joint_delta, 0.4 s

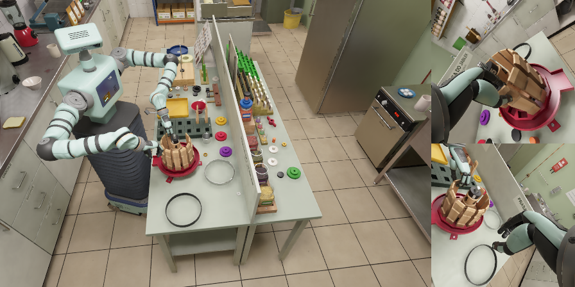R joints 61 88 -48 98 130 -70 -3, 490 -340 342, 1 0 -100, 71 71 1, 19, tips 12 24 104, 17 55 105, 3 55 105. L joints 88 32 -87 106 65 -62 84, 437 -78 210, 3 -5 -100, -74 67 -6, 6, tips 13 -31 104, 18 -49 105, 4 -49 105. Torso joints 324. Base. Camera 937 -976 1221, -16 65 -74, 97 24 0

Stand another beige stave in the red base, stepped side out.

Rt500500500i500500500m500500500 L499500500500498500501501t500501500i500499500m500499500 B500500500
